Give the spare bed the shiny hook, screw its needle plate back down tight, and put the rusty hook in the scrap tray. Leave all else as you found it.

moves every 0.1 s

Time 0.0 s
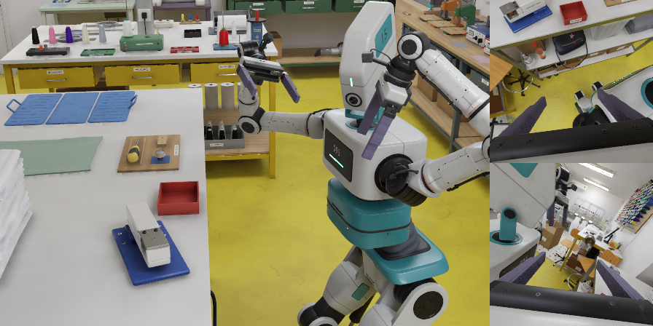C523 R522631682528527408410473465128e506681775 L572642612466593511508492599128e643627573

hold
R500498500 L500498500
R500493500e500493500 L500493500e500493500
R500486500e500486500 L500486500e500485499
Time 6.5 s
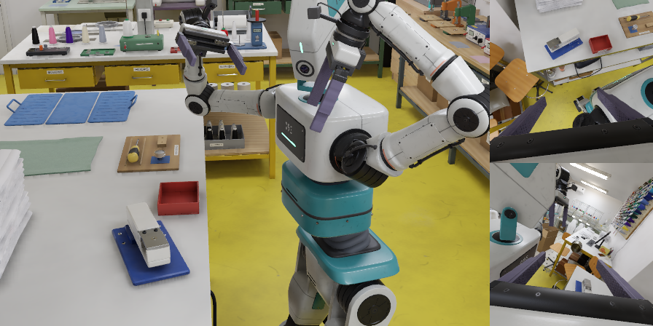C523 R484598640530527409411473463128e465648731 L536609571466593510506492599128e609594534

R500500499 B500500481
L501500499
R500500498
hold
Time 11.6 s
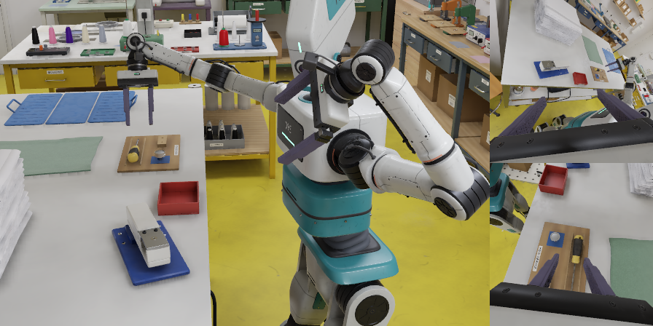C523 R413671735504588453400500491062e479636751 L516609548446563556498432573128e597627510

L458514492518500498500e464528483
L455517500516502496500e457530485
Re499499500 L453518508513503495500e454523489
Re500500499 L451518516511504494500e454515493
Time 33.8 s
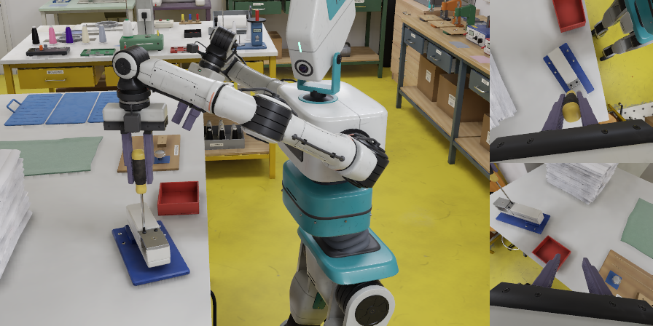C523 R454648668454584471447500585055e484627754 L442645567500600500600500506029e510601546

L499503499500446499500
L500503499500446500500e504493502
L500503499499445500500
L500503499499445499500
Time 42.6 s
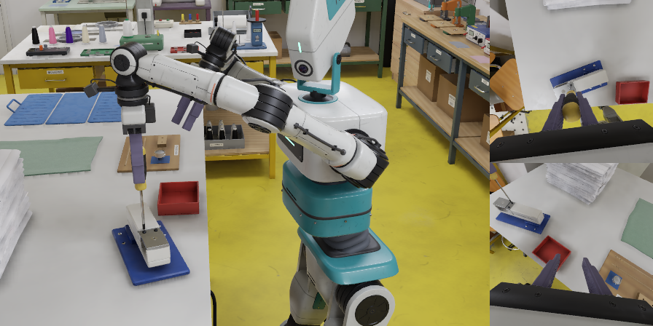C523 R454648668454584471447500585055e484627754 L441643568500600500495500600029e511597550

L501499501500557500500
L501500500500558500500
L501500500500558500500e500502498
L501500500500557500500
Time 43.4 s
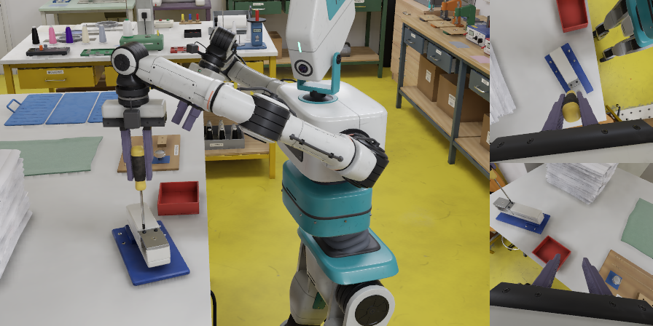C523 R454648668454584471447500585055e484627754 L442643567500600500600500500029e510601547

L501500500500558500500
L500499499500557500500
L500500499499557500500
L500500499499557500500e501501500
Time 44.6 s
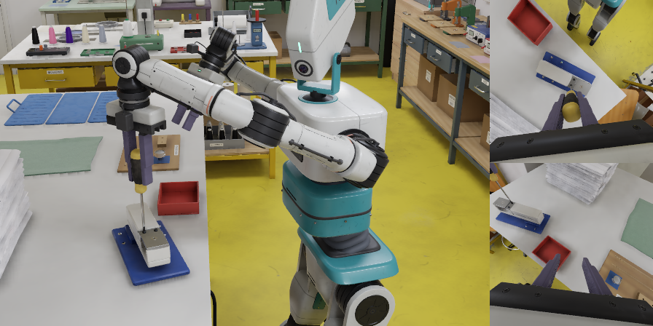C523 R454648668454584471447500585055e484627754 L442645567500600500583500444029e509603545

L500502501500442500500e503493502
L499502500500442500500
L499502500501442500500
L499502500501442500500
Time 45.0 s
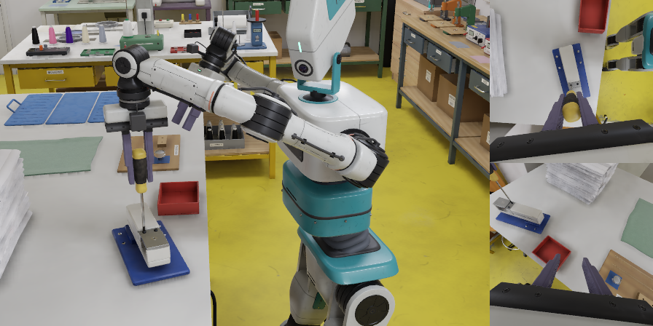C523 R454648668454584471447500585055e484627754 L442645568500600500592500539029e510601546

L499502500500442500500
L499502501500441499500e502494505
L499502500500441499500
L499502500500442500500
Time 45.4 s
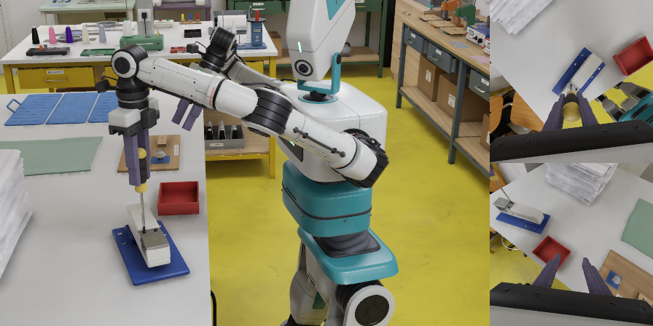C523 R454648668454584471447500585055e484627754 L441644568500600500529500596029e511598548

L499502500500442500500
L499502499500442500500
L499502499500442500500e503494505
L499502499500442500500
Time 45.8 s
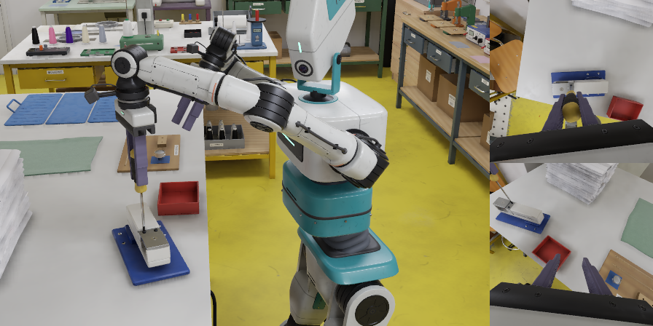C523 R454648668454584471447500585055e484627754 L441644567500600500445500583029e512596549

L499502499500442500500
L500502499500441500500
L500502499500441500500
L500502499500442500500e503492506
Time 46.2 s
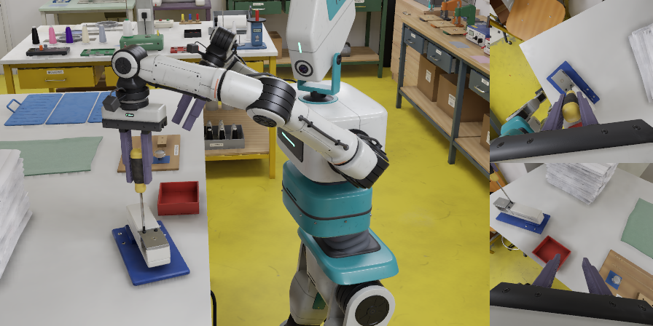C523 R454648668454584471447500585055e484627754 L441644567500600500401500510029e513594551

L500502499500446499500
L500502500500466499500
L500502500500488500500
hold
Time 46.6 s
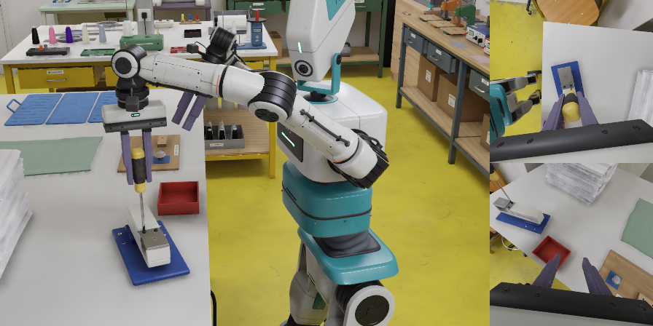C523 R454648668454584471447500585055e484627754 L441644567500600500405500469029e514592553

hold
L499498500500504499500
L499494500500512499500
L500494501500530500500
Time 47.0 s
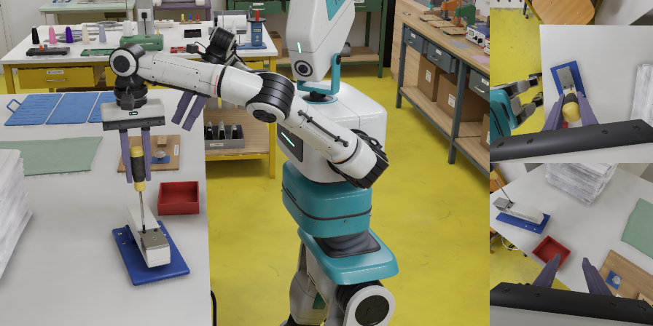C523 R454648668454584471447500585055e484627754 L441643567501600500402500483029e513592553

L500497501500548501500
L500499500500556501500
L500500500500557500500
L500500501500557500500e498504498
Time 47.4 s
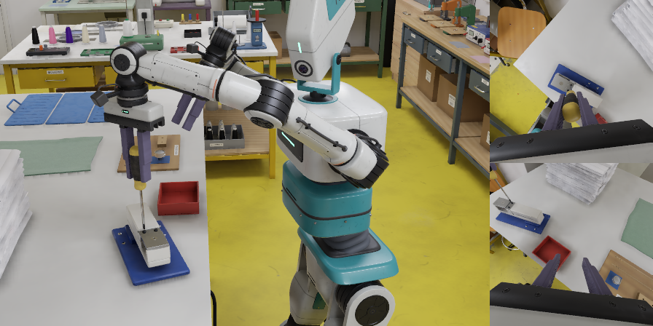C523 R454648668454584471447500585055e484627754 L441643567500600500421500561029e512595551

L500500501500557500500
L500499501500557501500
L500500501500557500500
L501500500500557500500
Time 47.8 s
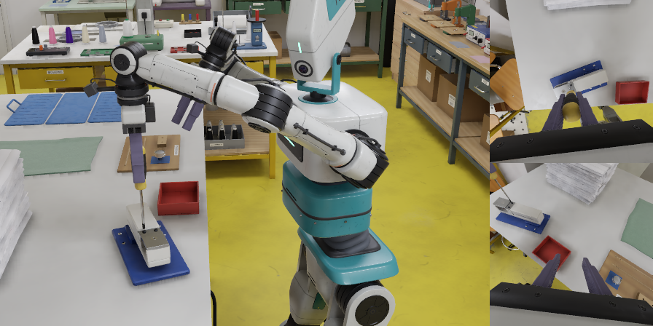C523 R454648668454584471447500585055e484627754 L441643568500600500495500600029e511597550

L501500501500558500500
L501500500500558500500
L501500500500557500500e500502497
L501500500500557500500
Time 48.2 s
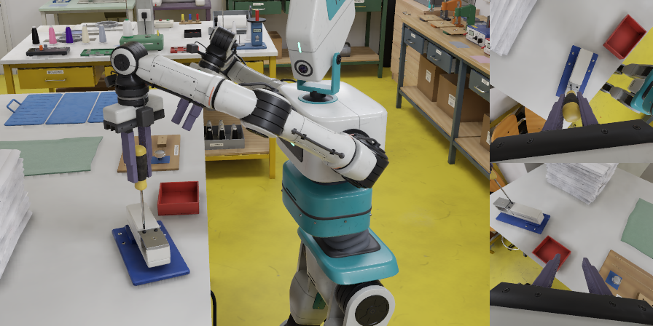C523 R454648668454584471447500585055e484627754 L442643568500600500565500576029e510599548

L501500500500557500500
L501500500500558500500
L500499499500558500500
L501500499499557500500
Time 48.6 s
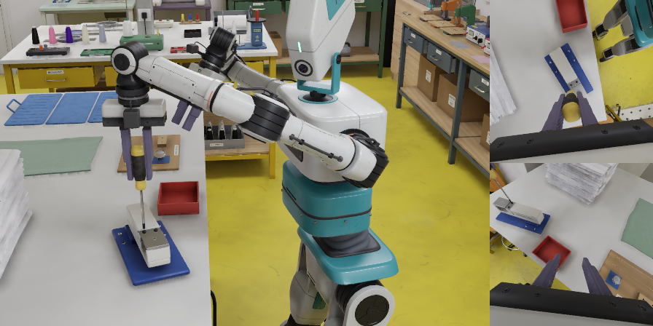C523 R454648668454584471447500585055e484627754 L442643567500600500600500499029e509601547

L501500499500557500500
L500500499500557500500e500502499
L500500499500557500500
L500500499499558500500
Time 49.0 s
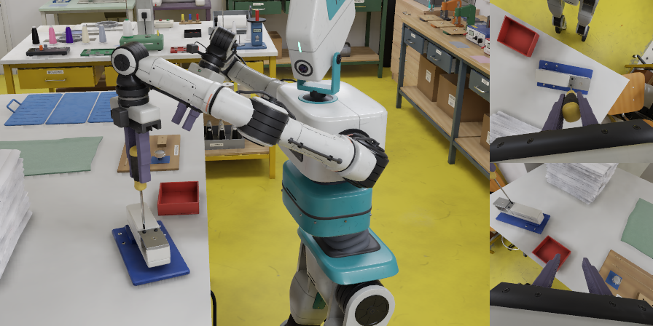C523 R454648668454584471447500585055e484627754 L442643567500600500565500424029e509602546

L500500499499554500500
L499504500500533500500
L500507500500508500500
L500505500500478500500
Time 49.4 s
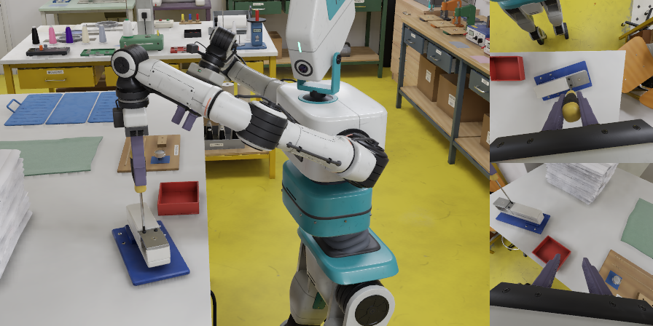C523 R454648668454584471447500585055e484627754 L442644567500600500525500403029e508604545

L501503500500454500500
L500501501500443500500
L500501501500441500500e503494502
L500502501500441500500
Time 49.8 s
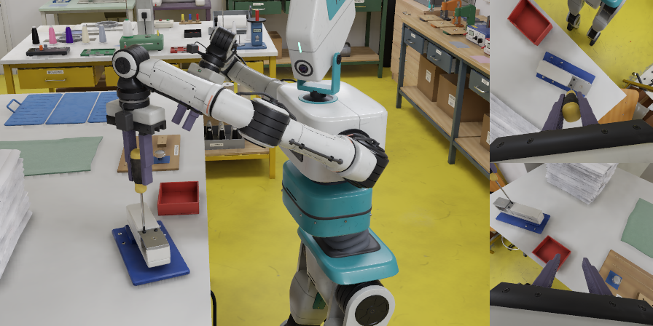C523 R454648668454584471447500585055e484627754 L442644567500600500589500454029e509603545

L500502501500442500500
L499502501500442499500
L499501500500442499500e502494504
L499501500500442500500
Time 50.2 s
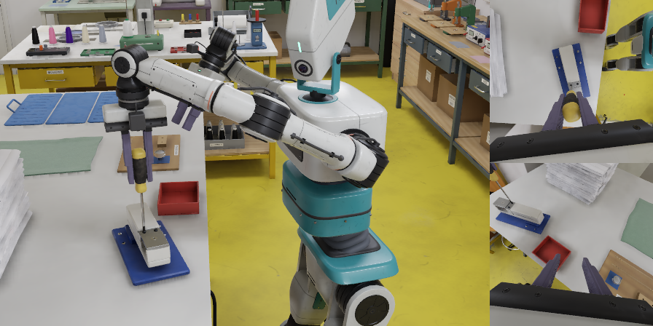C523 R454648668454584471447500585055e484627754 L442644568500600500592500538029e510601547

L500502500500441500500
L499502500500441500500
L499502500500442500500
L499502500500442500500e503493505
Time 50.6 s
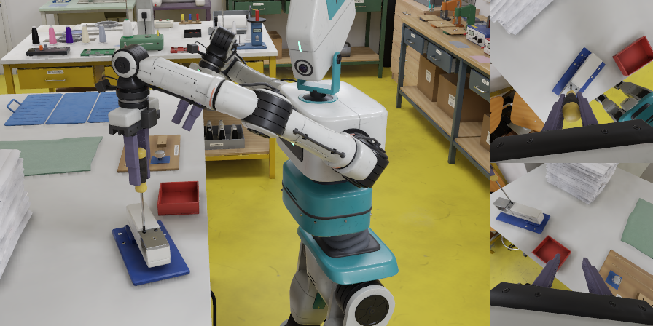C523 R454648668454584471447500585055e484627754 L441644568500600500529500596029e511599547

L499502500500442500500
L499502500500442499500
L499502499500442499500
L499502499500442500500
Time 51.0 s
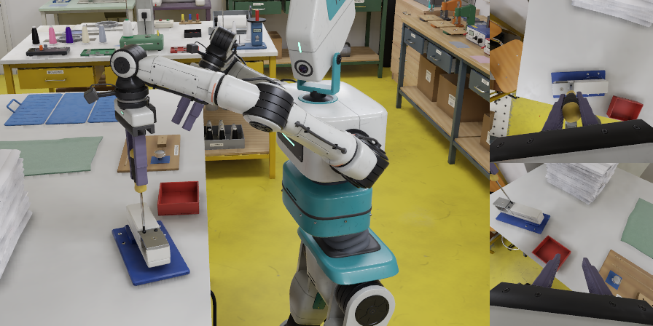C523 R454648668454584471447500585055e484627754 L441644567500600500454500589029e512596550

L500502499500442500500
L500502499500442500500e504492505
L500502500500441500500
L500502500500441499500
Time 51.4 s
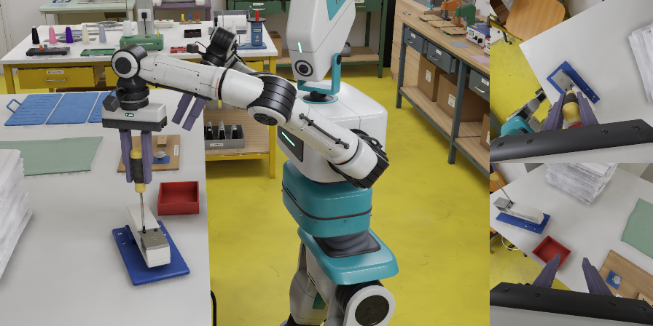C523 R454648668454584471447500585055e484627754 L441644567500600500401500510029e513593551

L500502500500446499500
L500502500500467500500
L500502500500488500500
hold
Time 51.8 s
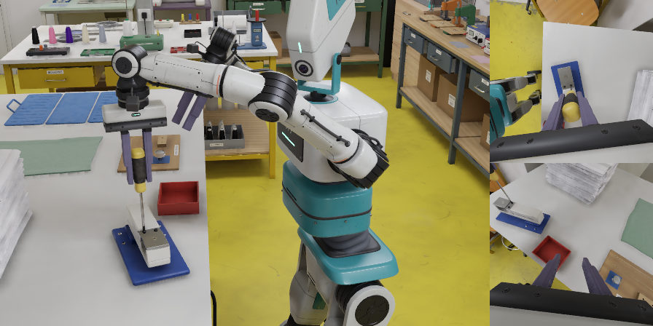C523 R454648668454584471447500585055e484627754 L441644567500600500405500469029e514592552

hold
L500498500500505500500
L500494500500512500500
L499494500500530500500
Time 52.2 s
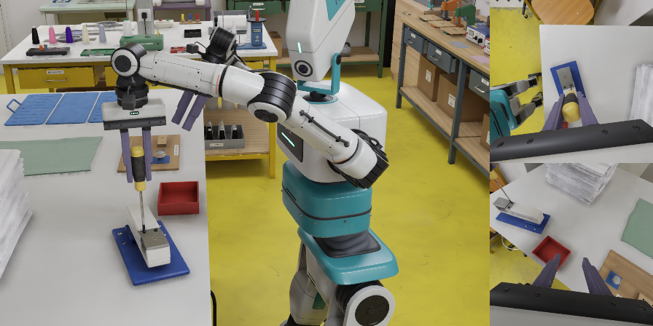C523 R454648668454584471447500585055e484627754 L441643567500600500402500482029e514592553

L499497502500548500500
L500500501499556500500
L500500500499557500500e499503497
L500500501500557500500
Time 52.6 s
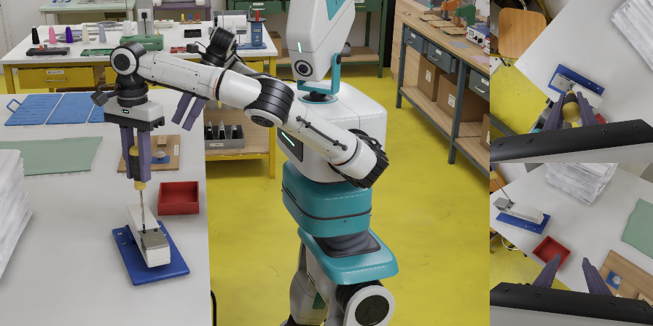C523 R454648668454584471447500585055e484627754 L441643567500600499421501561029e512594552

L500499501500557500500
L500499500500557500500
L500500501500557500500
L501500501500557500500
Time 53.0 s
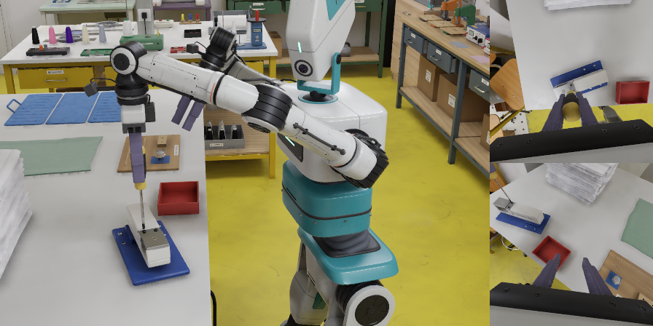C523 R454648668454584471447500585055e484627754 L441643568500600500495500600029e511597550

L501500501500558500500e500503497
L501500500500558500500
L501500500500557500500
L501500500500557500500
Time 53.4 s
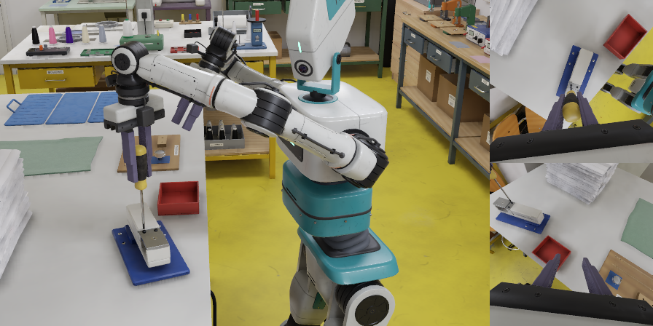C523 R454648668454584471447500585055e484627754 L442643568500600500573500569029e511598548

L501500500500557500500
L501500500500557500500
L501499499500558500500
L501499499499558500500e499502500
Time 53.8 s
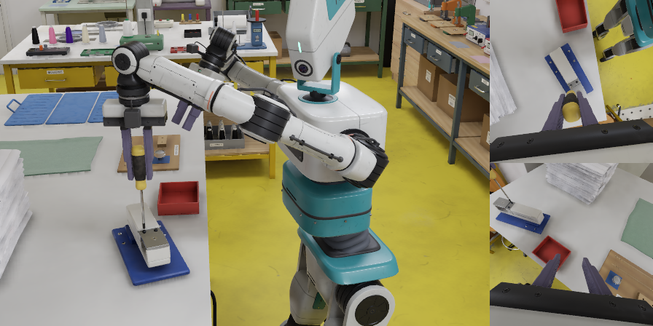C523 R454648668454584471447500585055e484627754 L442643568500600500600500499029e510601547

L500500499499557500500
L500500500500557500500
L500500499500557500500
L500500498499557500500
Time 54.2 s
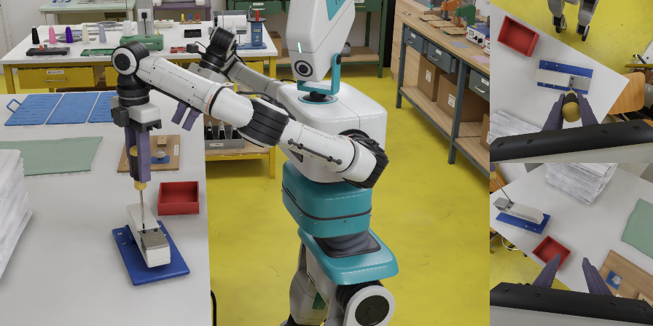C523 R454648668454584471447500585055e484627754 L442643567500600500556500417029e509603546

L500501499499554500500
L499504500500534500500
L500506500500508500500
L500505500500477500500e502497498
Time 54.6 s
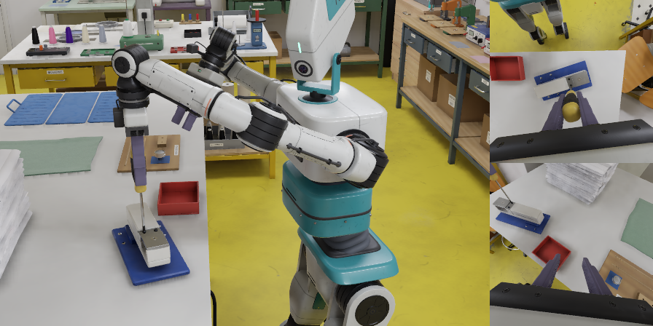C523 R454648668454584471447500585055e484627754 L442644567500600500525500403029e508605545

L500502501500454500500e503494500
L500502501500444500500
L500501501500442500500
L500501501500441500500
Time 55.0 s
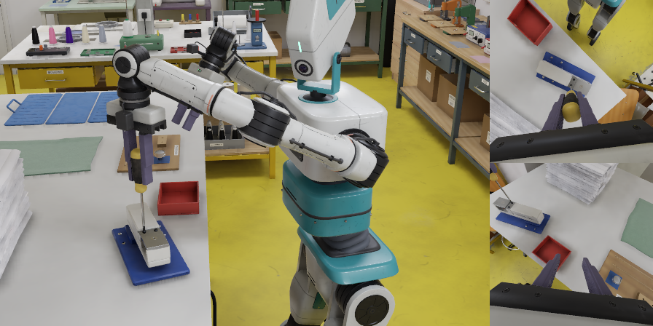C523 R454648668454584471447500585055e484627754 L442644567500600500589500454029e509602545

L499501501500442500500
L499501500501442500500e502494503
L499501500501442500500
L499501501500442500500
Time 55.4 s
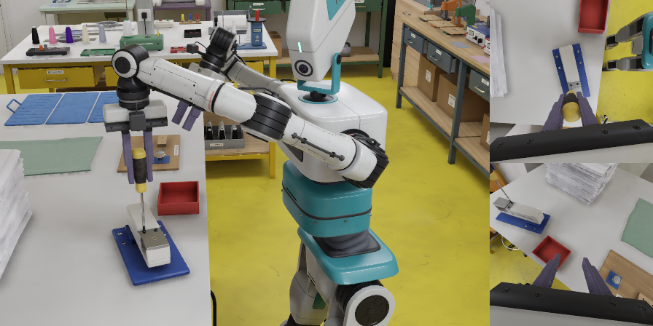C523 R454648668454584471447500585055e484627754 L442644568500600500592500538029e510600546

L499501501500442500500
L499502500500441500500
L499502500500441500500e503494503
L499502500500442500500
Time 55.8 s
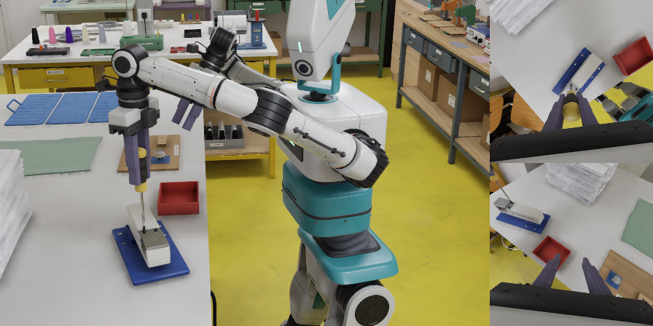C523 R454648668454584471447500585055e484627754 L442644568500600500539500592029e511598548

L499502500500442500500
L499502499500442500500
L499502499501442500500
L499502499501442500500e503493505
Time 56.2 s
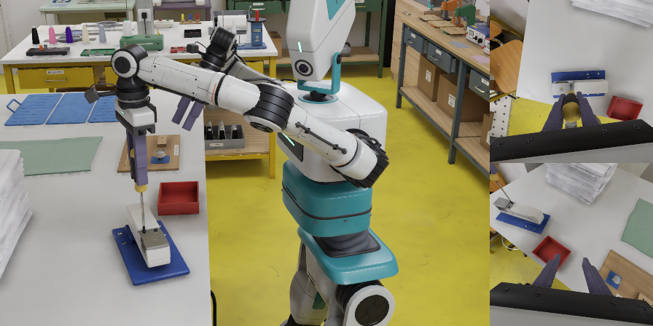C523 R454648668454584471447500585055e484627754 L441644567500600500445500583029e512596549

L499502500500442500500
L499502500500442499500
L500502500500442499500
L500502499500441500500
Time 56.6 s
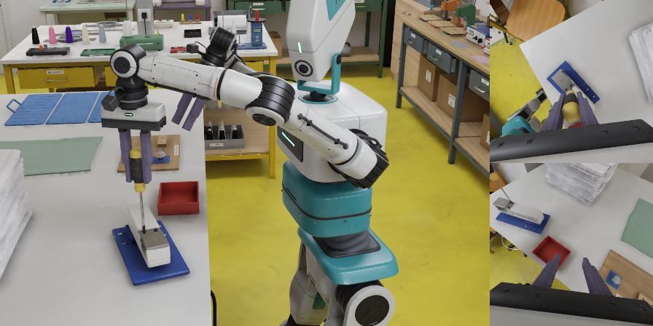C523 R454648668454584471447500585055e484627754 L441644567500600500401500511029e513593552

L501502499500446500500
L500502500500466500500
hold
hold
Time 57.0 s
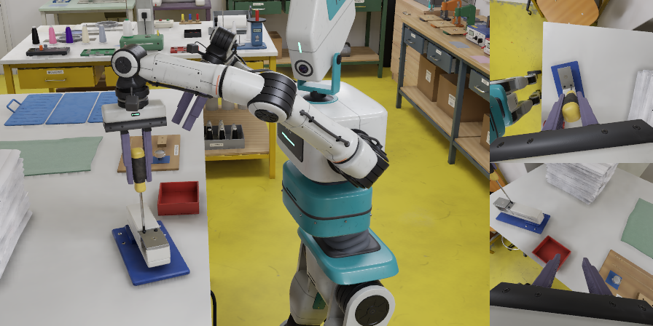C523 R454648668454584471447500585055e484627754 L441644567500600500405500470029e514592553

hold
L500498500500504500500
L500494500500511500500
L500494500500530500500
L500497501500548500500e498503499
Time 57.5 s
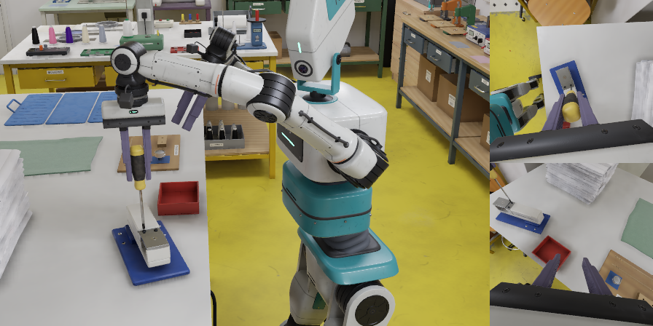C523 R454648668454584471447500585055e484627754 L441643567500600500400500491029e513592553

L499499501500556500500
L499500501500557500500
L500500501500557500500
L501500500500557500500
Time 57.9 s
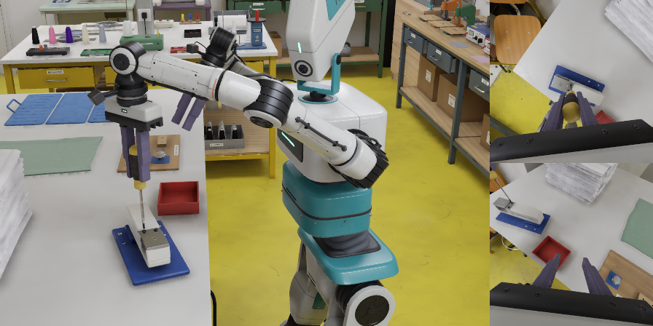C523 R454648668454584471447500585055e484627754 L441642568500600500428500569029e512595551

L500500500500557501500
L500500501500558501500e499502497
L501500501500558500500
L501499501500557500500
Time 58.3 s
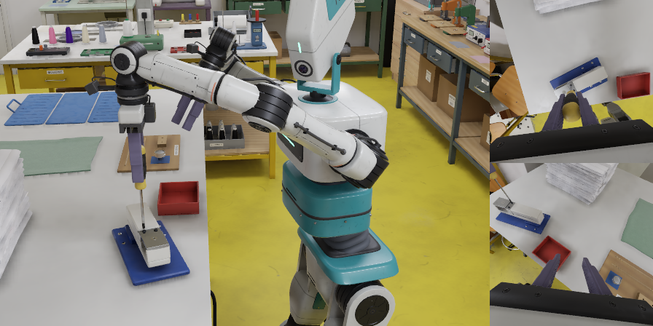C523 R454648668454584471447500585055e484627754 L441642568500600500506500600029e511597550

L501500500500557500500
L501500499500557500500
L501500499499557500500
L501500500500557500500
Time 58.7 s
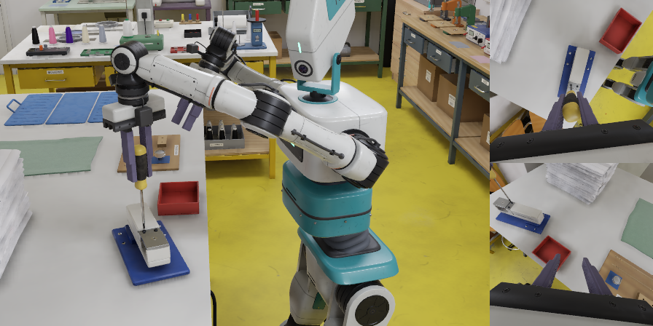C523 R454648668454584471447500585055e484627754 L442642567500600500580500560029e510599548

L501500500500558500500
L501499500500558500500e500502498
L500500500500557500500
L500500499500557500500
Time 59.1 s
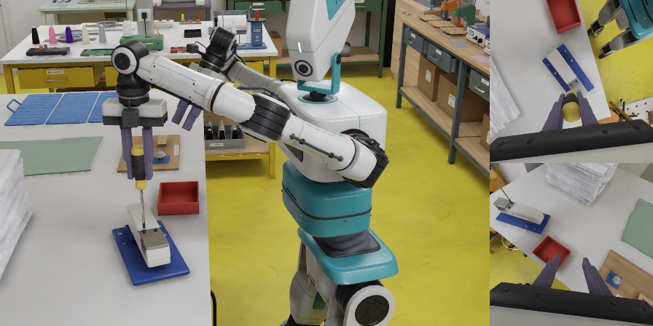C523 R454648668454584471447500585055e484627754 L442642568500600500598500478029e509601547

L500500499499558500500
L500500499499558500500
L500500499500557500500
L500500499500553500500
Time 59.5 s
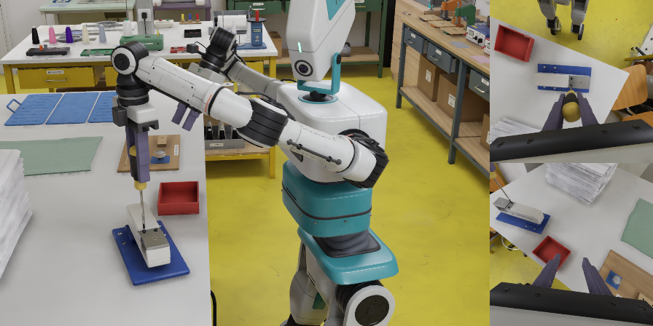C523 R454648668454584471447500585055e484627754 L442643567500600500546500411029e508603546

L500504499500533500500
L500507500499508500500e502500497
L500505501500478500500e503497498
L500502500500454500500e503496500
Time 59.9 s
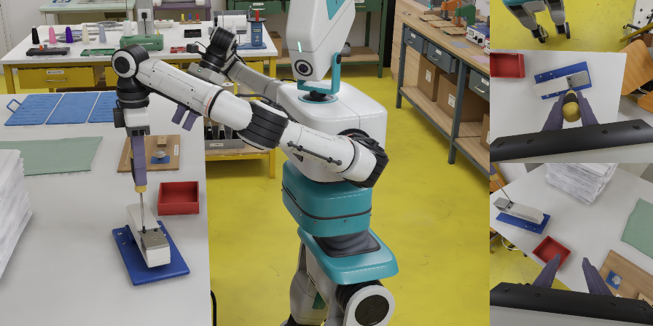C523 R454648668454584471447500585055e484627754 L442644567500600500533500406029e509604545

L500502501500443500500
L500501501500441500500
L500501501500442500500
L500501501500442500500
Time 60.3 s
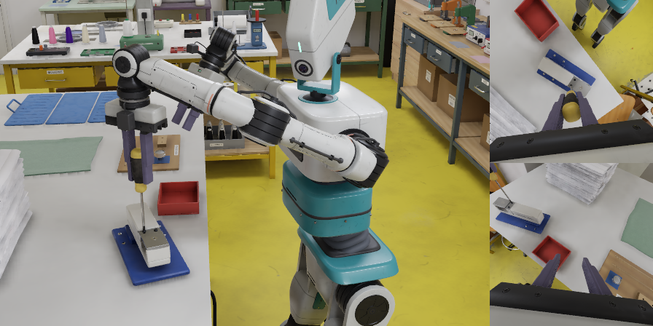C523 R454648668454584471447500585055e484627754 L442644567500600500593500464029e510602546

L499501501500442500500
L499501500500442500500e502494504
L499501500501441500500
L499501500501441500500
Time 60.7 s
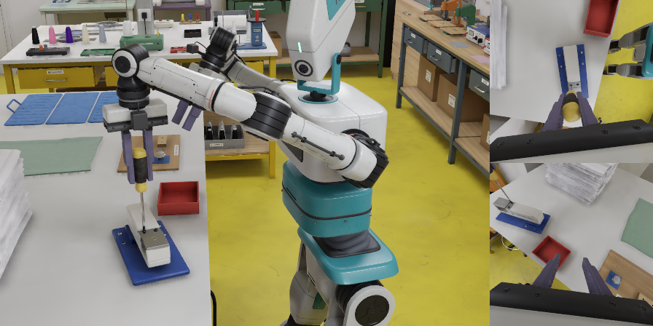C523 R454648668454584471447500585055e484627754 L442644568500600500587500549029e510600547

L499501500500442500500
L499501500500442500500e502493504
L499501500500442500500
L499501500500442500500
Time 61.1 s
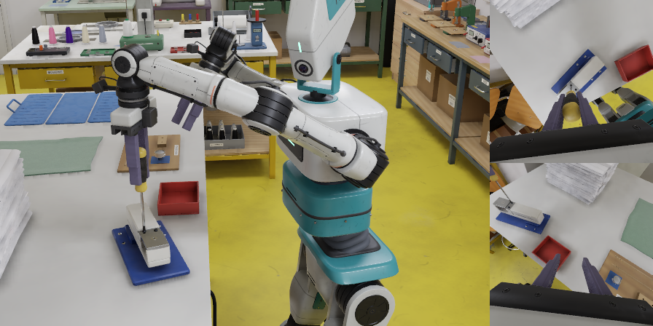C523 R454648668454584471447500585055e484627754 L441644568500600500518500598029e511597548

L499501500500442500500
L499501499500442500500
L499501499500442500500e503493505
L499501499500441500500
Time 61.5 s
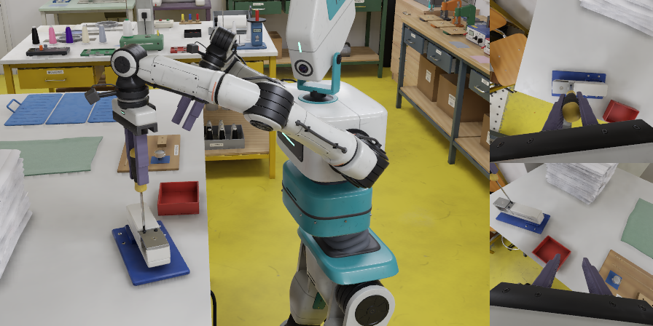C523 R454648668454584471447500585055e484627754 L441644567500600500436500577029e512595550

L500501499500441500500
L500501499500442500500
L500501499500442500500
L500501499500446500500
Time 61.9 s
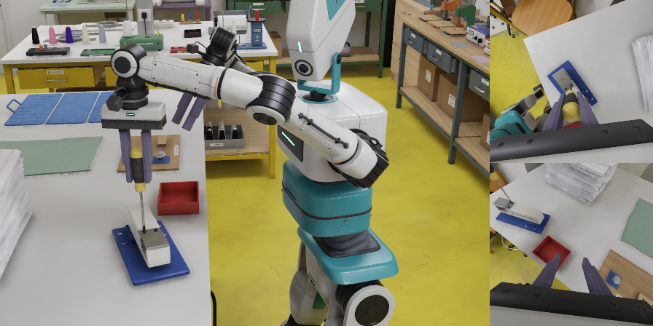C523 R454648668454584471447500585055e484627754 L441644567500600500400500499029e513593552

L500501499500466500500e503495504
L500501500500488500500
hold
hold
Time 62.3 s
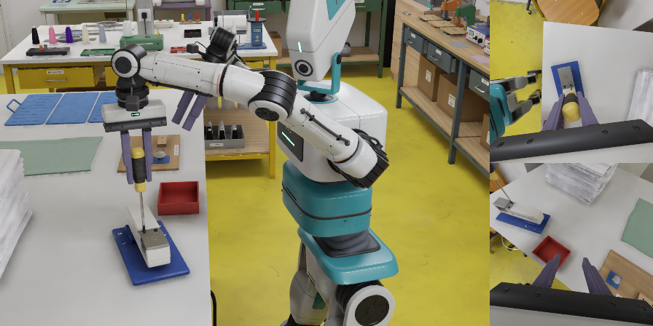C523 R454648668454584471447500585055e484627754 L441644567500600500405500469029e514591553

L500501500500505500500
L500500500500509500500
L500496500
L500492500500506500500
